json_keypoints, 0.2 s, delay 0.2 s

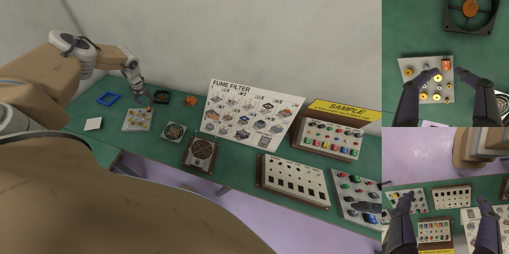R 271 -363 312, 0 0 -100, 0 100 0, 126, tips 0 -74 146, 0 74 147. L 451 546 83, 10 6 -99, 48 -88 0, 31, tips 0 27 146, 0 -20 146. Base. Head 28 55. Camera 81 35 645, 50 27 -82, 47 -88 0
{"right": {"points": [270.8, -363.6, 432.5, 271.0, -436.4, 312.2, 270.9, -290.3, 312.7], "thumb": [0.0, -74.4, 146.1], "index": [0.0, 73.7, 146.7]}, "left": {"points": [439.5, 538.7, 202.7, 463.3, 523.4, 83.3, 439.1, 567.7, 83.5], "thumb": [0.0, 26.8, 145.8], "index": [0.0, -20.3, 145.8]}, "base": [0.0, 0.0, 0.000], "head": [0.490, 0.959]}

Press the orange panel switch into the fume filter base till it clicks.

{"right": {"points": [270.9, -363.3, 432.4, 271.1, -436.2, 312.3, 271.0, -290.1, 312.6], "index": [0.0, 73.6, 146.8]}, "left": {"points": [440.2, 538.4, 192.8, 463.8, 525.2, 73.6, 441.0, 566.6, 73.8], "thumb": [0.0, 23.6, 146.0], "index": [0.0, -23.3, 146.2]}}
